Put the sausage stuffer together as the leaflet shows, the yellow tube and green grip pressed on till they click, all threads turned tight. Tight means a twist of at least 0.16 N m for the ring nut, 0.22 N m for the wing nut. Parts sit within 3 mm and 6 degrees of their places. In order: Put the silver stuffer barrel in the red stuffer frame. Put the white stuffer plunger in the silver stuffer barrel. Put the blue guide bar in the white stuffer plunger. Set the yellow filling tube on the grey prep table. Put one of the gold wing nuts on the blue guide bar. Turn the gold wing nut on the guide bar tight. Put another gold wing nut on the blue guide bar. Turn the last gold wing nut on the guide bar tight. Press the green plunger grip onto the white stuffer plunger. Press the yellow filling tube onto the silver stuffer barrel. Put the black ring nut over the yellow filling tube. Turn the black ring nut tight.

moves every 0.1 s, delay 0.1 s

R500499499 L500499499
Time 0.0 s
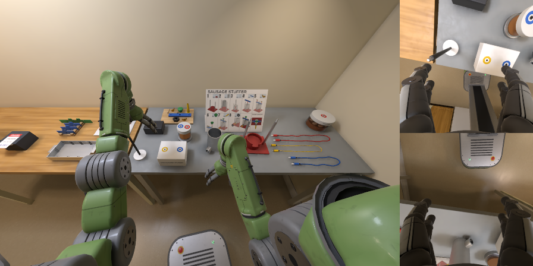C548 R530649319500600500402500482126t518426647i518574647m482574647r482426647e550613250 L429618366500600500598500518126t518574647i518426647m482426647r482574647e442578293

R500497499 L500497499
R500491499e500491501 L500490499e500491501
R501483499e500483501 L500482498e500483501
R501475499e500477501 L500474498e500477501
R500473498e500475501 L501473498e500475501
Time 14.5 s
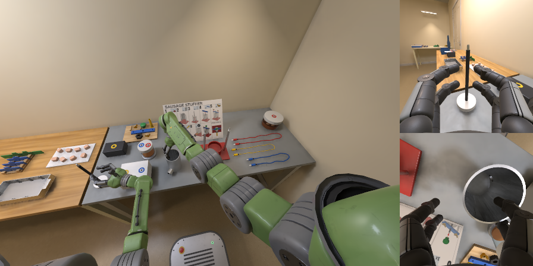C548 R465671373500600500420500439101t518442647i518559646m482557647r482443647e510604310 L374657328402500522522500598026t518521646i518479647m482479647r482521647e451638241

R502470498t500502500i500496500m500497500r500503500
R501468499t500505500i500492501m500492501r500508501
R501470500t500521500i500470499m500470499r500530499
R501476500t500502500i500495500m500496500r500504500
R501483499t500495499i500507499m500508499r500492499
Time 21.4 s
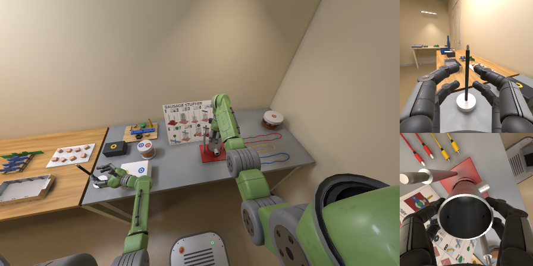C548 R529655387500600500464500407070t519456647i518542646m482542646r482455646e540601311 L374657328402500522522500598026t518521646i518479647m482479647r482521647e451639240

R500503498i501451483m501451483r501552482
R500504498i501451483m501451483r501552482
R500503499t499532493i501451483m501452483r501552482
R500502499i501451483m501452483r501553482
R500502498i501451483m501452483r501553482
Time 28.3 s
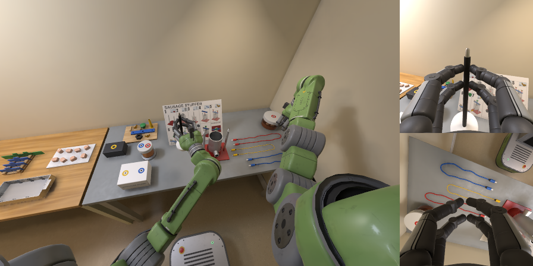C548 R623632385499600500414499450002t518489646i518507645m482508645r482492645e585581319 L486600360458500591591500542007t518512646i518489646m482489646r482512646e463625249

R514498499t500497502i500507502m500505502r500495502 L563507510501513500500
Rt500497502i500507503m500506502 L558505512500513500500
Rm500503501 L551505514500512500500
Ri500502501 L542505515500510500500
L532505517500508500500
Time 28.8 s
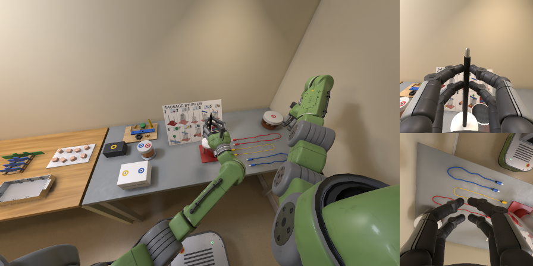C548 R630632386500600500413500451006t518489646i518510647m482511646r482490646e589578320 L519604366477499597597500523007t518512646i518489646m482489646r482512646e475622256

R498498497500501500500 L522504519500507500500
L511504522
R499498498500500500500 L500503526t500491496i500513495m500513495
L495503527
R498499498 L495502523
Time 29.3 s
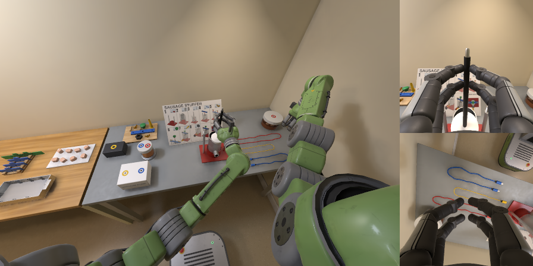C548 R630632385500600500412500452006t518489646i518511647m482511646r482489646e589578320 L530606378486499599599500514007t518512646i518489646m482489646r482512647e482619264

R498499497 L496501514
L497500505
hold
hold
hold
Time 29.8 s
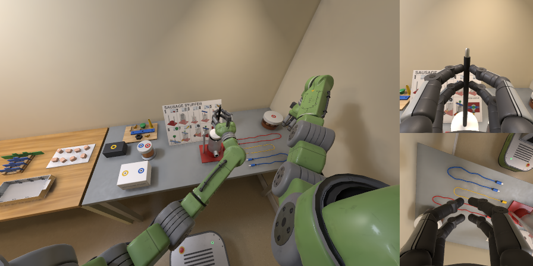C548 R630632385500600500412500452006t518489646i518511647m482511646r482489646e589578319 L529607385486499599599500514007t518512646i518489647m482489647r482512647e483618268

hold
hold
R497499498 L498499498
hold
R498498497 L498498498
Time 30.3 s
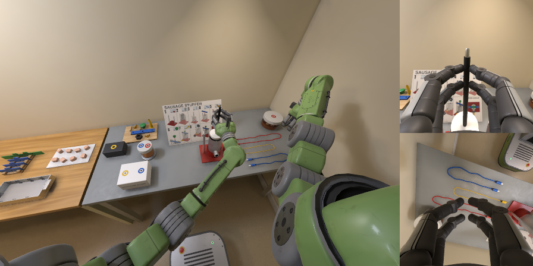C548 R630632385500600500412500452006t518489646i518511647m482511646r482489646e589578319 L528608385486499599599500514007t518512646i518489647m482489647r482512646e483618268

hold
hold
L499502498501501499500
L498506499
L498507499
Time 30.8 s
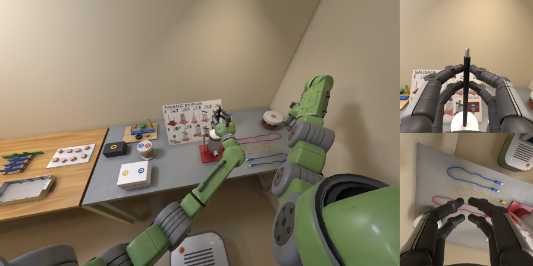C548 R630632385500600500412500452006t518489646i518511647m482511646r482489646e589578319 L528609385487499599599500513007t518512646i518489647m482489647r482512647e482619268

L499506498
L499510498
L499516498
L499524498
L499531498
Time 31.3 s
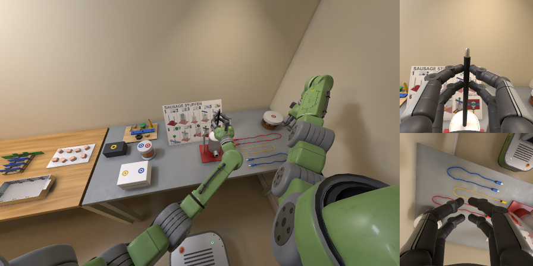C548 R630632385500600500412500452006t518489646i518511647m482511646r482489646e589578319 L528615385487499599599499513007t518512646i518489647m482489647r482512646e482620267

L499535498
L499536499
L499536499
L499534498
L499527498
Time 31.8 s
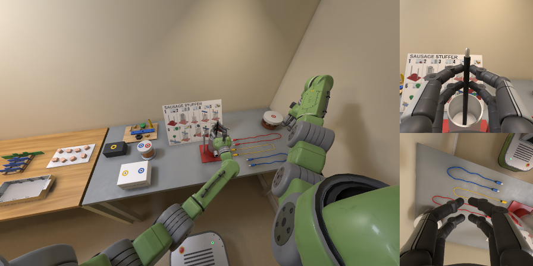C548 R630632385500600500412500452006t518489646i518511647m482511646r482489646e589578319 L528635385487499599599500513007t518512646i518489647m482489647r482512646e482624268

L499519498
L498513498
L498509498
L499504498
hold
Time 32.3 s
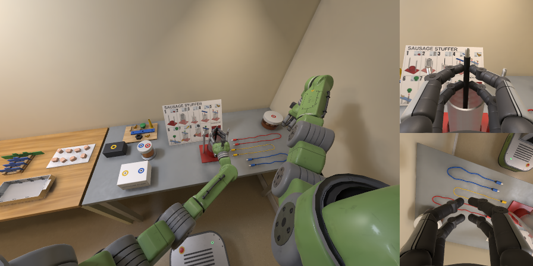C548 R630632385500600500412500452006t518489646i518511647m482511646r482489646e589579319 L528644385487499599599500513007t518512646i518489647m482489647r482512646e483626269

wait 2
L499499498t500496498i500507497m500507497r500493497
L499498497t500501500i500501500m500501500r500499500
Li500499500m500499500r500501500
Lt500501500i500498500m500498500r500501500
Lt500502500i500498500m500498500r500502500
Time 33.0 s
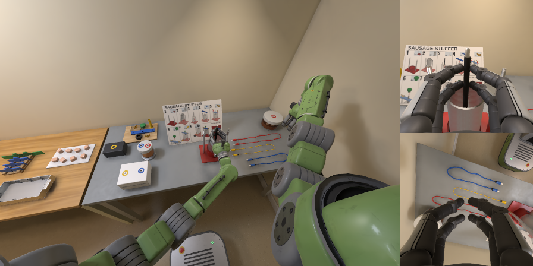C548 R630632385500600500412500452006t518489646i518511647m482511646r482489646e589578319 L528644385487499599599500513010t518514646i518487647m482487647r482513647e483626269

L500499496t500503500i500497500m500497500r500503500
L500499489t500504500i500494500m500495500r500505500
L501499480t500503500
L502500472
L502499468
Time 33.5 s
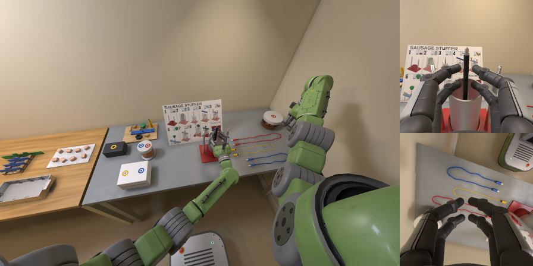C548 R630632385500600500412500452006t518489646i518511647m482511646r482489646e589578319 L529644379487499599599499513020t518518646i518482647m482482647r482518647e482627266

L498499470499499498500
L491498475497499496500
L481498479493499493500
L471498482490498491500t500503501i500498500m500497500r500503500
L460497484488497488500t500509501i500492500m500492500r500508500
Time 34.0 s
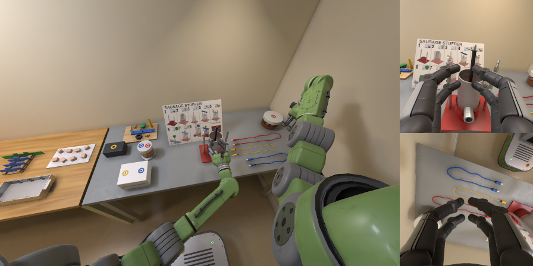C548 R630632385500600500412500452006t518489646i518511647m482511646r482489646e589578320 L524644366487508599599493514022t518518646i518481647m482481647r482519647e474631256

L453497486485496485500t500510500i500491499m500490499r500510499
L445496488483494482500r500508500
L439495490482491480500i500496500m500496500
L435495493481488478500
L433495496481486476500
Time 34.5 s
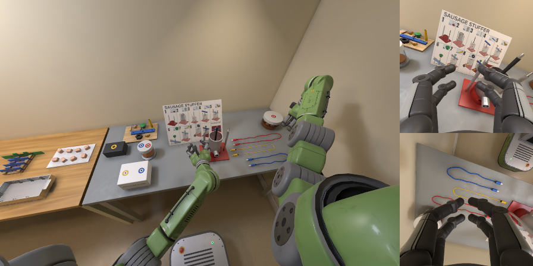C548 R630632385500600500412500452006t518489646i518511647m482511646r482489646e590578320 L497643360485541590591469529041t518529646i518472647m482471646r482529647e459630245

L433496498482483475500
L432496500484479475500
L432495502485476476500
L432496503485474477500
L432499500485472478500
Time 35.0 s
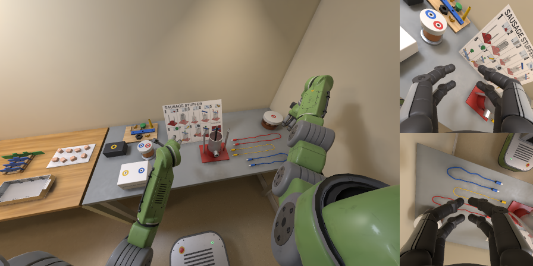C548 R630632385500600500412500452006t518489646i518511647m482511646r482489646e590578320 L461642360484573567554450568042t518529646i518471647m482471647r482529647e454624246

L432501496486471479500
L432504490486471481500
L433507485486472483500
L435510480486473485500
L437511477487473487500
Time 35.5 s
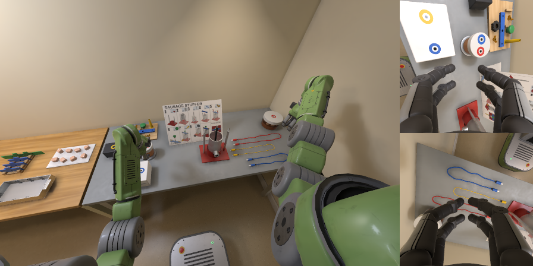C548 R630632385500600500412500452006t518489646i518511647m482511646r482489646e590578320 L426645355488592537495462592042t518529646i518471647m482471647r482529647e448618260

L440513475487474489500
L443514474487476490500
R499499498 L449514475488479492500
L456512477489483494500
L465510480491486496500
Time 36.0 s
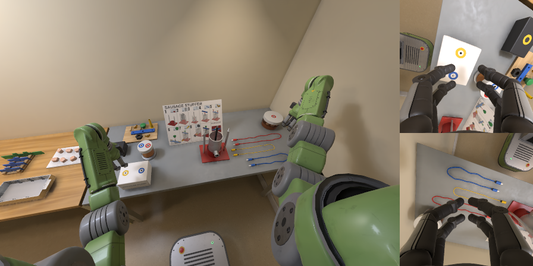C548 R630632385500600500412500452006t518489646i518511647m482511646r482489646e590578320 L397652342496599511450488586042t518529646i518471647m482471647r482529647e435612268

L473508484493489497500
L480507487495492498500
L484505490496494499500
L491502494
L497500497
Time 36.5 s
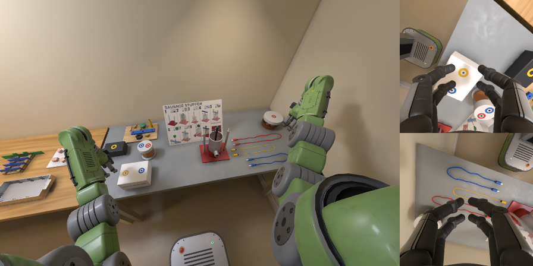C548 R630632385500600500412500452006t518489646i518511647m482511646r482489646e590578320 L385656335500600500436500577042t518529646i518471647m482471647r482529647e428609271

L499499498500500500500
hold
L500500499
hold
B504504494
B510512485
B518522474
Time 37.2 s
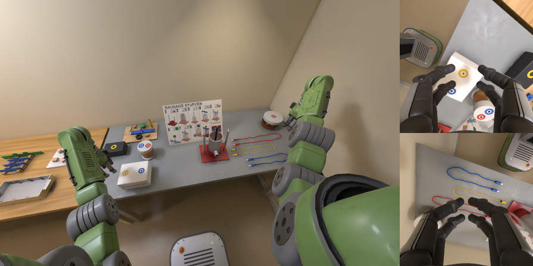C548 R630632385500600500412500452006t518489646i518511647m482511646r482489646e590578320 L385656335500600500436500577042t518529646i518471647m482471647r482529647e427608272

B526530464
B533536455
B538542448
B541546443
B544549438
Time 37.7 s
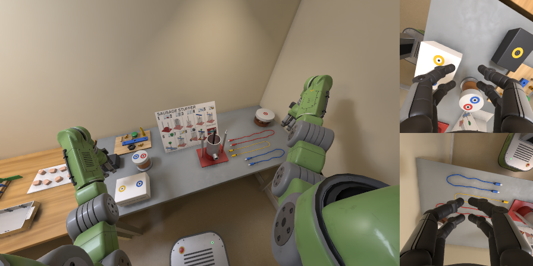C548 R630631386500600500412500452006t518489646i518511647m482511646r482489646e589578321 L384656335500600500436500577042t518529646i518471647m482471647r482529647e427608273

B545549437
B545549438
B544547440
B540544444
B535539450
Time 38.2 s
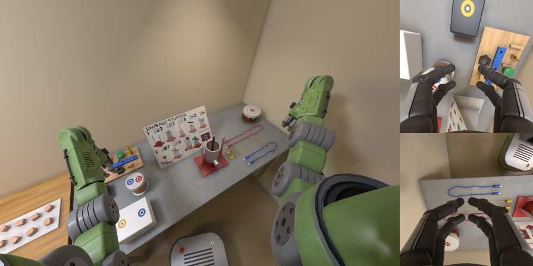C548 R631632385500600500412500452006t518489646i518511647m482511646r482489646e590578320 L385656335500600500436500577042t518529646i518471647m482471647r482529647e428608272

B530534458
B523526467
B515518478
B508509489
hold
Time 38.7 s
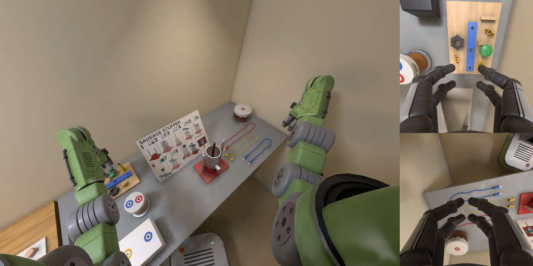C548 R631631384500600500412500452006t518489646i518511647m482511646r482489646e592579318 L386657334501600500436501577042t518529646i518471647m482471647r482529647e429608270

hold
hold
hold
hold
hold
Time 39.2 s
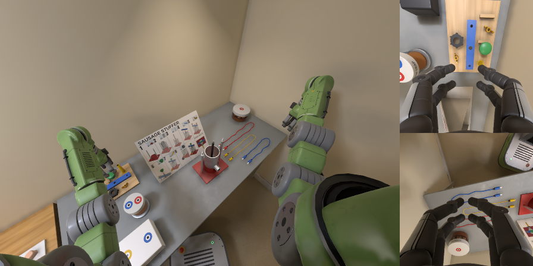C548 R630632385499600500412500452006t518489646i518511647m482511646r482489646e589579320 L385656335500600500436500577042t518529646i518471647m482471647r482529647e426608272

hold
hold
hold
hold
L494507495
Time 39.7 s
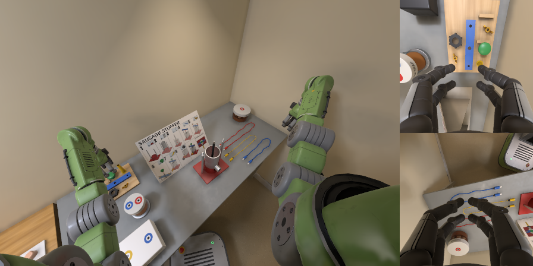C548 R631632385500600500412500452006t518489646i518511647m482511646r482489646e590578319 L385656335500600500436500577042t518529646i518471647m482471647r482529647e428608271

L487516491
L479524487
L474530484
L473533482
L475531482
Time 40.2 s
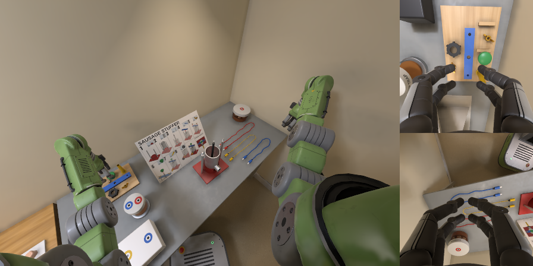C548 R630632385500600500412500452006t518489646i518511647m482511646r482489646e590578319 L377666330501600500436501577042t518529646i518471647m482471647r482529647e424612270

L480523486
L487515490
L494508494
hold
L499499499
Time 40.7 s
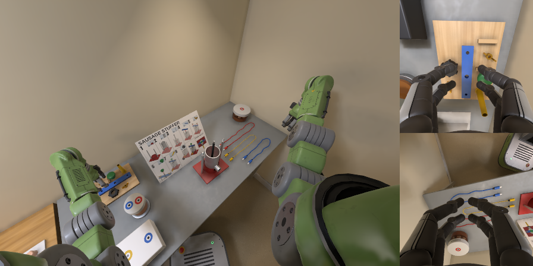C548 R631632385500600500412500452006t518489646i518511647m482511646r482489646e590578320 L369677324501600500436500577042t518529646i518471647m482471647r482529647e421616268

hold
L500501499
L500508499
L500516499
L499523499500500501500
L499526499
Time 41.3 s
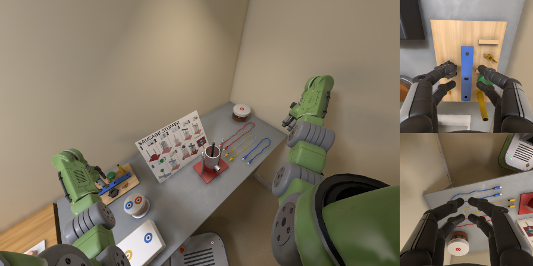C548 R630632385500600500412500452006t518489646i518511647m482511646r482489646e590578320 L368680324500600500436500577042t518529646i518471647m482471647r482529647e421618268

L500524500
L500520499
L500517499
L500514498t500498500i500503500m500503500r500497500
L501511497t500492500i500509500m500509500r500492501
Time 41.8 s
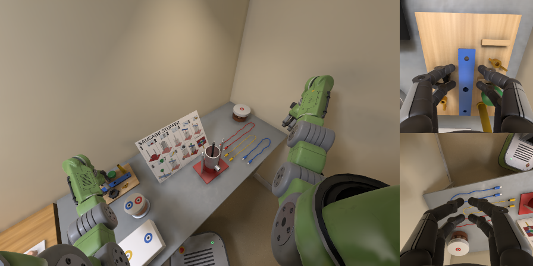C548 R630632385500600500412500452006t518489646i518511647m482511646r482489646e590578320 L368692325499600500436499577042t518529646i518471647m482471647r482528646e421621268

Lt500499500i500503499m500503499r500500501
Lt500493498i500511497m500510497r500490499
Lt500487496i500519494m500519494r500479495
L502510496t500482494i500524491m500524491r500473492
Lt500488496i500517493m500518493
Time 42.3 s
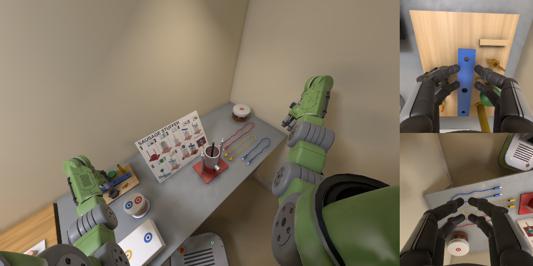C548 R630632385500600500412500452006t518489646i518511647m482511646r482489646e590578320 L367692326499600502436498577019t518519645i518484644m482483644r482520644e421622269

hold
hold
hold
L499501499500500500500
hold
hold
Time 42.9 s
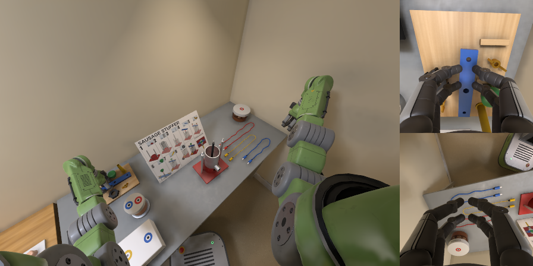C548 R630632385500600500412500452006t518489646i518511647m482511646r482489646e590578320 L367692326499600502436498577017t518517645i518485644m482483644r482519645e421621269

L499501499
hold
L500500499500500500500
hold
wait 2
L499500498r500480492
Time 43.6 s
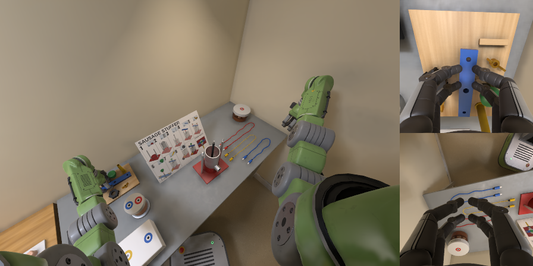C548 R630632385500600500412500452006t518489646i518511647m482511646r482489646e590578320 L367692326499600502436498577017t518517645i518485644m482483644r482519645e421621268

Lt500495498i500510496m500512496r500486495
Lt500505500i500496500m500498500r500500499
Lt500513502i500485502m500487502r500511502
Lt500515502i500482502m500484502r500514501
Li500487502m500486502r500514502
Lm500494501r500514502
L499500500t500501500m500498500r500513502
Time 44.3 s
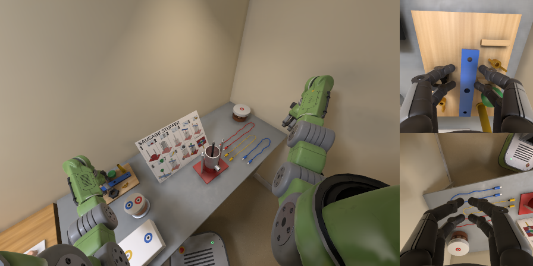C548 R630632385500600500412500452006t518489646i518511647m482511646r482489646e590578320 L367692325499600502436498577046t518531646i518469646m482470646r482525645e421621268

Lr500513502
Lr500512502
Lr500511502
hold
hold
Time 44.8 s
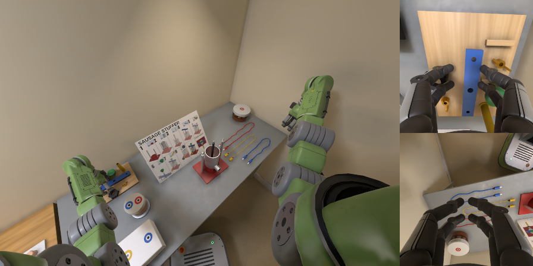C548 R630632385500600500412500452006t518489646i518511647m482511646r482489646e590578320 L367692326499600502436498577048t518532646i518468647m482468646r482533646e421621268

hold
hold
Lr500506501
Lr500505500
L500500499r500504500
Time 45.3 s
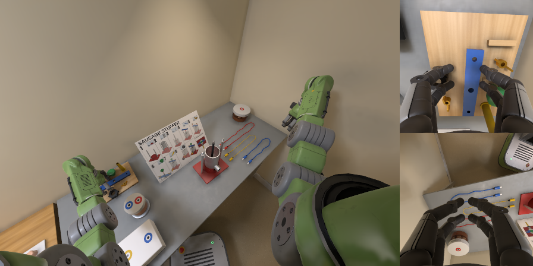C548 R630632385500600500412500452006t518489646i518511647m482511646r482489646e590578320 L367692326498600502436498577048t518532646i518468647m482468646r482535647e421621268

L501496497498500499500r500503500
L501489496r500502501
L501478497499500499500r500497500
L501472497t500497500i500503500m500503500
L502474497r500495499
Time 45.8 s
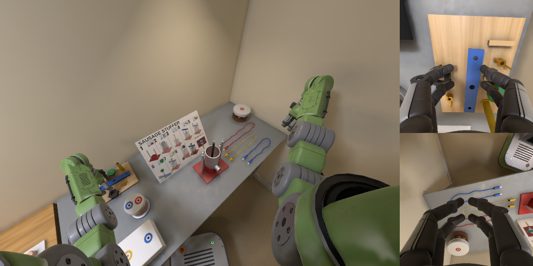C548 R631632385500600500412500452006t518489646i518511647m482511646r482489646e590578319 L368687324499600500436500577048t518532646i518468647m482468646r482538647e422620268

L502482496499500499500t500497500r500494499
Lr500495500
Lt500497499i500505499m500505499r500496499
Lt501500500i500499500m500501500r500498500
Lt500501500i500499500
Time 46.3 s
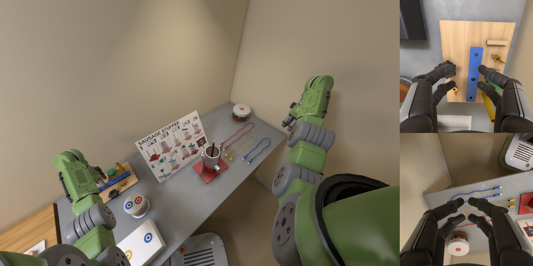C548 R630632385500600500412500452006t518489646i518511647m482511646r482489646e590578320 L369680324500600499436501577041t518529646i518472646m482471646r482530646e421618268

L500499499
hold
L502503504500501500500m500499500
L505508512
L509514519501502500500
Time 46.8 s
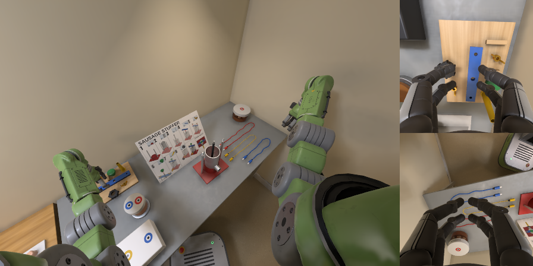C548 R630632385500600500412500452006t518489646i518511647m482511646r482489646e590578320 L369680325500600499436501577042t518529646i518471646m482472646r482529646e421618268

L510518522501503500500
L508520517
L504520510
L502519503
L500517499i500501500m500501500
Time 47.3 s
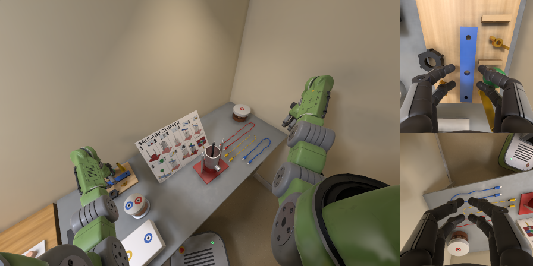C548 R630632385500600500412500452006t518489646i518511647m482511646r482489646e590578319 L373690334501600499439501579042t518529646i518471646m482471646r482529646e421619274

L500511498t500494500i500506500m500506500r500494500
L501511496t500491501i500511500m500511500r500489500
L501510496t500499501i500504499m500504499r500495499
Lt500491498i500512496m500512496r500488496
Lt500484495i500520492m500521492r500480492
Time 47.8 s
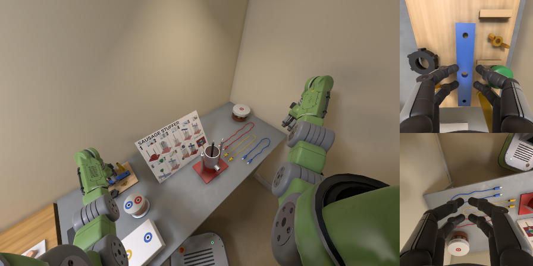C548 R630632386499600500412500452006t518489646i518511647m482511646r482489646e589579320 L372692336498600501439498579030t519524646i518478646m482478646r482522646e420620275

L502510494499500497500t500482495i500522492m500523492r500479492
Lm500519493
Lt500490497
Lr500479492
hold
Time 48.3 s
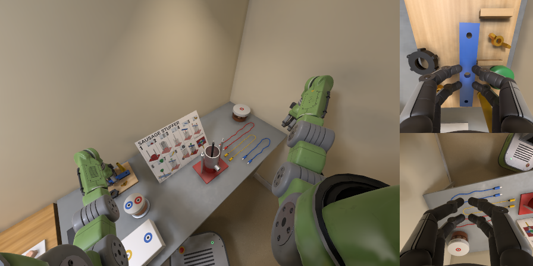C548 R630632385500600500412500452006t518489646i518511647m482511646r482489646e589579320 L372692336499600501439498579017t519517644i518484644m482484645r482520645e420620275

hold
L499501499500500500500
hold
hold
L499501498t500498499
hold
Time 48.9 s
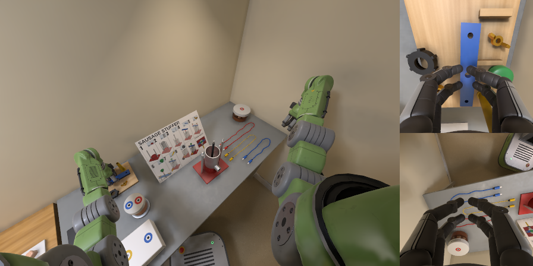C548 R630632385500600500412500452006t518489646i518511647m482511646r482489646e590578320 L373692336498600502439498579005t519507641i518486644m482485645r482521646e421620274

L500500499500500500500
hold
L499500499
hold
L499500499
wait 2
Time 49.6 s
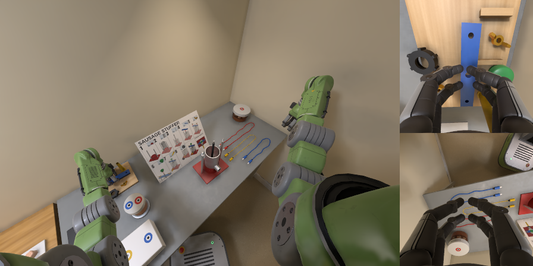C548 R630632385500600500412500452006t518489646i518511647m482511646r482489646e590578320 L373692336498600502439498579004t519507641i518487644m482486644r482521646e421620274

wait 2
Lt500502501i500512494m500513494r500479491
Lt500510503i500501498m500502498r500490496
Lt500520506i500487502m500488502r500504500
Lt500522505i500481503m500482503r500511501
Lm500482502r500513501
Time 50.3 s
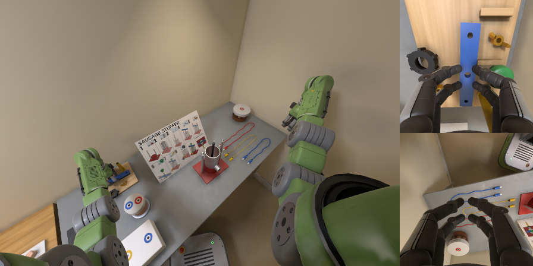C548 R630632385500600500412500452006t518489646i518511647m482511646r482489646e590578320 L373692335498600502439498579023t519520645i518481645m482481645r482521646e421620274

Lt500513502m500490501r500509501
Lt500509501r500503500
Lt500508501
Lt500507501
Lt500507501
